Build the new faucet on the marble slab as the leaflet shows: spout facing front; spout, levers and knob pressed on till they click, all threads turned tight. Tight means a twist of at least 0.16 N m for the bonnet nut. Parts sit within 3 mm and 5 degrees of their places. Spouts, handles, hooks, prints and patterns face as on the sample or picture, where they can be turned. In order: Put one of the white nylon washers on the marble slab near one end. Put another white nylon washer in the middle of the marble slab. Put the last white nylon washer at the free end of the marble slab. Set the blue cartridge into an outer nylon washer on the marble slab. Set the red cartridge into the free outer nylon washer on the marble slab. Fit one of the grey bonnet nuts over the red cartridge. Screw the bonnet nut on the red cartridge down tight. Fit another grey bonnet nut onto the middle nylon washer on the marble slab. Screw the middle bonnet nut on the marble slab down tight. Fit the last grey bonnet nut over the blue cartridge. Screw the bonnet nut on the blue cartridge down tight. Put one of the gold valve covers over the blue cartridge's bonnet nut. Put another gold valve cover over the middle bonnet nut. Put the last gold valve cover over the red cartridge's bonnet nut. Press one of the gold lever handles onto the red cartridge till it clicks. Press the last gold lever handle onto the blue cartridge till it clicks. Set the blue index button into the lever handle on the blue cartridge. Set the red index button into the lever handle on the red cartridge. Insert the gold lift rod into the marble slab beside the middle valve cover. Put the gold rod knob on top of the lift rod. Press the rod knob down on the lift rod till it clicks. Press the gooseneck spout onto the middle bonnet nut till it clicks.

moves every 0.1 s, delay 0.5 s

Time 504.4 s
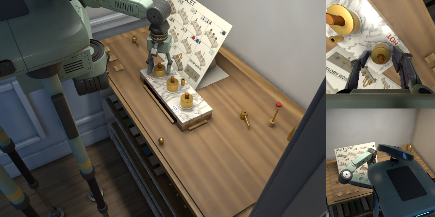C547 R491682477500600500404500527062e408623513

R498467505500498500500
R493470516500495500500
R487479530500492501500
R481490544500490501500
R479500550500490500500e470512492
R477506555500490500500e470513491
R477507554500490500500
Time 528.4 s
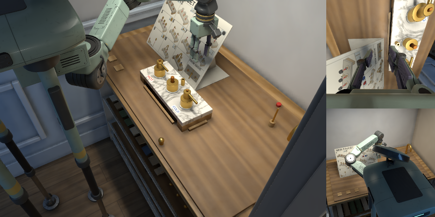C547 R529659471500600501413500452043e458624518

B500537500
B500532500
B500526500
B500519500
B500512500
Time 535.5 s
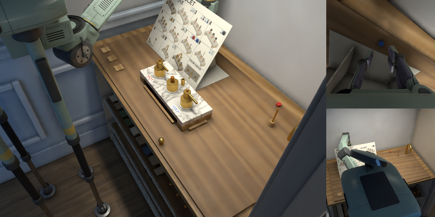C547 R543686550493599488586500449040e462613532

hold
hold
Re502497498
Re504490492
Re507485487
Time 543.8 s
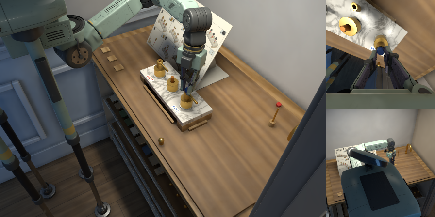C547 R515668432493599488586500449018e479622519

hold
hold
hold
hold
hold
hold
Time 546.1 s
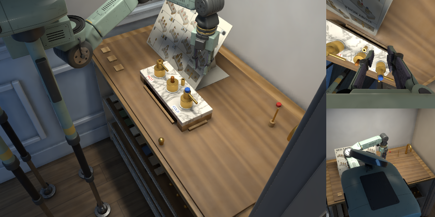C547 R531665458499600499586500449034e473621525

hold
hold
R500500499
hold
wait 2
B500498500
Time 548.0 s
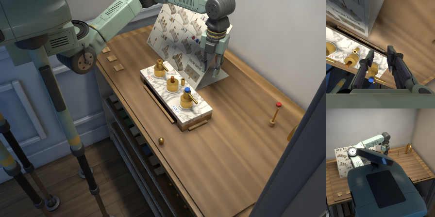C547 R539665452500600500586500449034e478621516

B500454500
B500455500
B500456500
B500458500
B500460500
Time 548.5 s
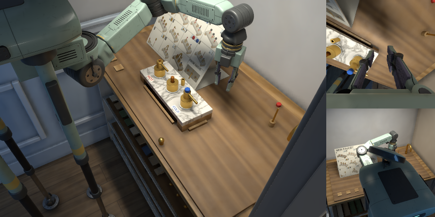C547 R549665434500600500586500449034e488621498

B500464499
B500468500
B500472500
B500477500
B500482500
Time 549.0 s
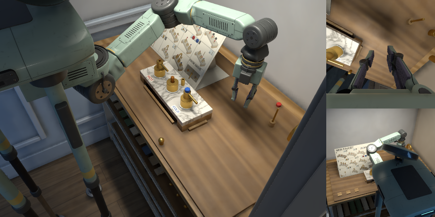C547 R561665414500600500586500449034e500621478

B500487500
B500493500
hold
hold
hold
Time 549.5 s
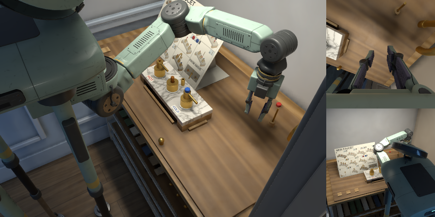C547 R568665400500600500586500449034e507621465

hold
hold
R504501504500498500500
R509502510501496500506
R518503520501494500500
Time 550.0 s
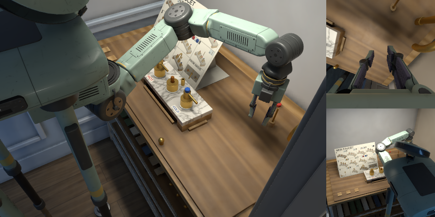C547 R570665397500600500586500449034e509621462

R525504529500491500500
R533507538500488500500
R537510542500487499500
R537512543500487499500
R537514544500488499500
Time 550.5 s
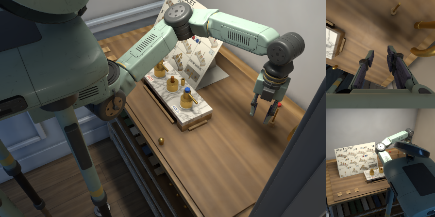C547 R572666400500600500588501452037e509621462

R536518544500488499500
R536521544501488499500
R533525541501488499500
R531529538501488499500
R525534531501490499500
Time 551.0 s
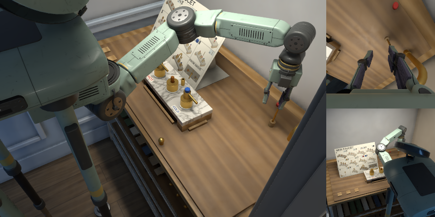C547 R590670419499600500596501472040e511625461

R517535521501492499500
R510529512501495499500
R504519504500497499500
R501509501
R500503500
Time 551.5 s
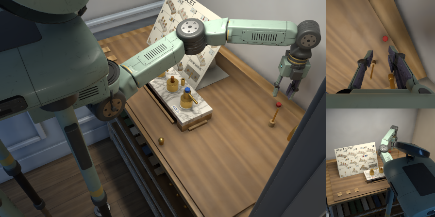C547 R607683440499600500600501493040e518633456

hold
hold
hold
hold
R500500501
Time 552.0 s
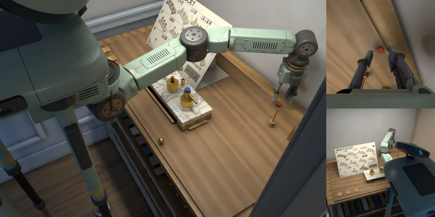C547 R610693445500600500600500499040e521639455

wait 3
R500507500
R500513500
R500518500
R500516500
R500510500
hold
hold
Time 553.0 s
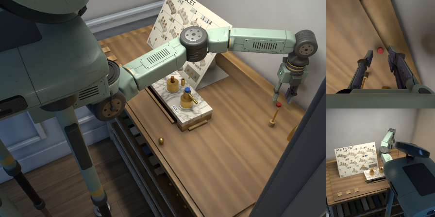C547 R610694445500600500600500499040e521640455

R500500500500500500460
hold
hold
hold
hold
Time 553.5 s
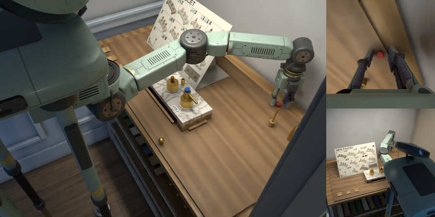C547 R610700445500600500600500499040e521642456

hold
hold
hold
hold
hold
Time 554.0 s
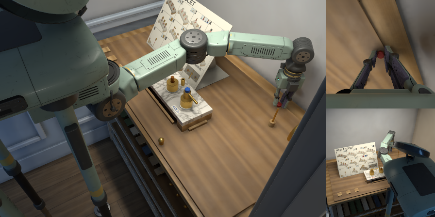C547 R610700445500600500600500499019e521642456

hold
hold
R500494500
R499487500
R495475501
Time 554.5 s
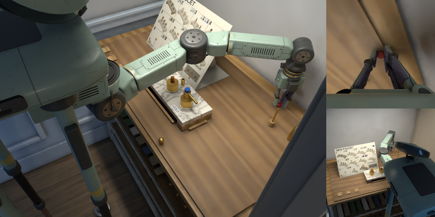C547 R610700445500600500600500499018e521642456

R488466502
R476461505
R463462506500499501500
R454468508
R450474509e458486534
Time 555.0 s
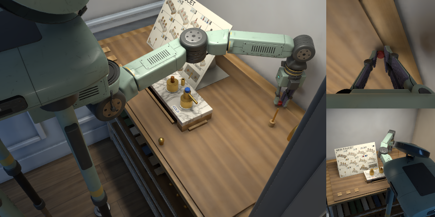C547 R610697445500600500600500499018e521641456

R447477510
R447478510
R446480510
R446482511
R446483512
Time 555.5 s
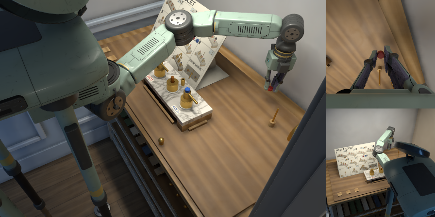C547 R594679448501600501600499500018e509630467

R446484513499499501500
R446486513
R444488515
R443489516
R444491517499501501500e446505508
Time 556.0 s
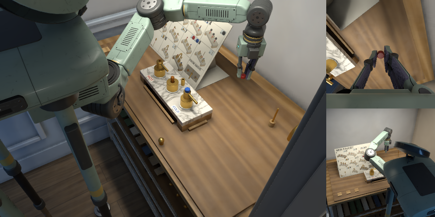C547 R567669454501600501600499500018e485624481

R444492517e447508505
R444494518e446509502
R444495518e446509498
R445496518e442502491
R444497518500501501500e439497484
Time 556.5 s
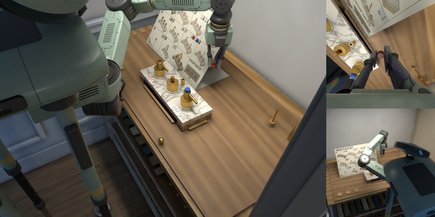C547 R539662461501600500600499501018e458621489

R445499518e442501482
R450503516e447501479
R460508513e456501480
R474511508e472502486
R488511504
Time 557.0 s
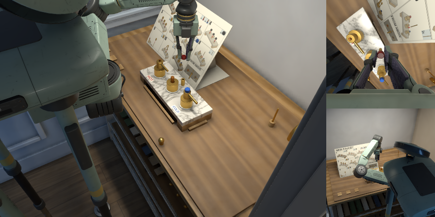C547 R511659470501600500600499500018e429624489

R497508502
R499503501
hold
hold
hold
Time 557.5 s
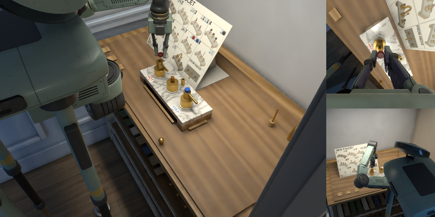C547 R491662477500600500600500499018e405625480

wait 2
R500506501
R500512501
R500515501
R500513501
R500508500
hold
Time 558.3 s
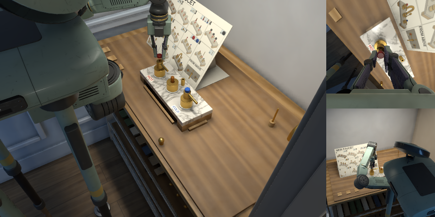C547 R491664477500600500600500500018e404626480

hold
R500504500
hold
R500506500
R501507500
